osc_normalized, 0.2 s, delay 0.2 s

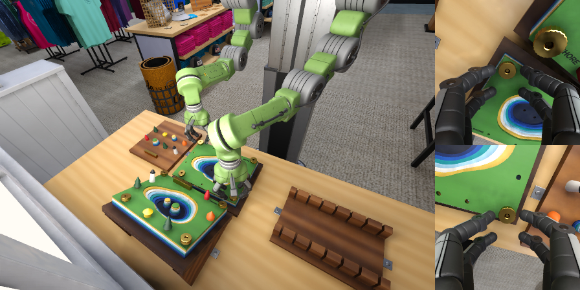R 443 -190 69, 0 0 -100, 36 -93 0, 33, tips 18 -24 146, 18 25 147, -18 24 146, -18 -24 147. L 597 48 68, 0 0 -100, 57 -82 0, 33, tips 19 25 146, 18 -24 146, -18 -24 147, -18 25 146. Base. Camera 873 235 622, -55 -44 -71, -54 83 -10

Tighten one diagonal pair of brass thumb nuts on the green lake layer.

[0.000, 0.000, 0.000, 0.000, 0.000, 0.000, 0.70, 0.000, 0.013, -0.006, 0.000, -0.017, -0.006, 0.000, -0.017, -0.006, 0.000, 0.017, -0.006, -0.001, 0.001, -0.005, 0.000, 0.000, 0.000, 0.64, 0.000, 0.000, 0.000, 0.000, -0.002, 0.000, 0.000, -0.002, 0.000, 0.000, 0.003, 0.000, 0.000, 0.000, 0.000]
